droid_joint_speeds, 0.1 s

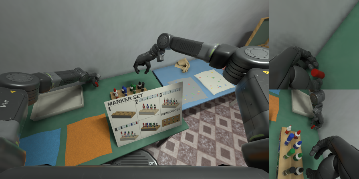R joints 90 25 -99 69 119 -53 -44, 556 -45 235, -1 0 -100, 21 98 0, 30, tips 15 24 125, 24 70 125, 6 69 125, -10 40 66, -22 39 59. L joints 77 34 -118 52 78 -21 37, 635 317 35, 0 0 -100, -100 3 0, 29, tips 15 -25 125, 24 -69 125, 7 -68 125, -10 -41 66, -21 -39 60. Torso joints 393. Base. Head 0 52. Camera 69 1 678, 61 0 -79, 0 -100 0

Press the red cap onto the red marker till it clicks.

[0.02, 0.03, 0.00, 0.01, -0.05, 0.05, 0.00, 0.69, 0.000, 0.000, 0.000, 0.000, 0.000, 0.000, 0.000, 0.000, 0.000, 0.000, 0.000, 0.000, 0.000, 0.000, 0.000, 0.00, 0.00, 0.00, 0.00, 0.00, 0.00, 0.00, 0.70, 0.000, 0.000, 0.000, 0.000, 0.000, 0.000, 0.000, 0.000, 0.000, 0.000, 0.000, 0.000, 0.000, 0.000, 0.000, 0.000, 0.000, 0.000, 0.00, 0.00, 0.00]
